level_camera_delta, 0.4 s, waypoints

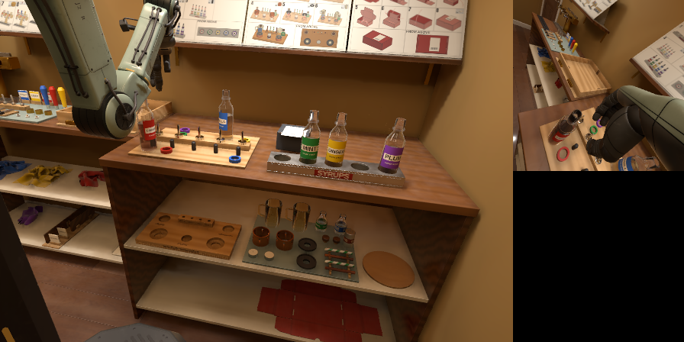R -315 184 978, -1 100 4, -39 -4 92, 39, tips 19 27 148, 31 85 150, 8 85 150, -13 48 80. Base. Camera 439, 2 45 89, 100 -4 0

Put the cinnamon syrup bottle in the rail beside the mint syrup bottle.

R443509510500483501501t500500500m500499500r500500499 B500500500
